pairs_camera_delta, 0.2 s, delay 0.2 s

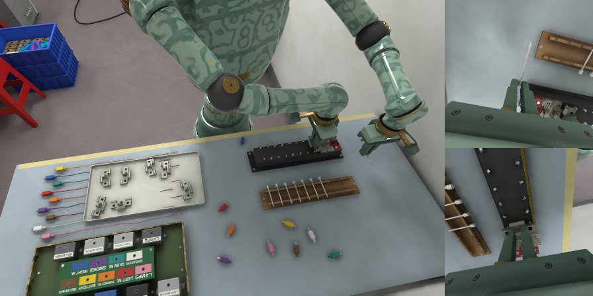R 318 -26 830, 13 52 84, -17 -83 54, 11. L 468 10 797, 1 54 84, -98 15 -9, 8. Base. Camera 769, 0 -54 -84

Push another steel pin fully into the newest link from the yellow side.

R: position x=+0 y=+7 z=+12 rotation rx=+0.0 ry=-0.3 rz=-0.4 grip=-11 | L: grip=-8 | base forward=+0 left=+0 turn_left=+0.0
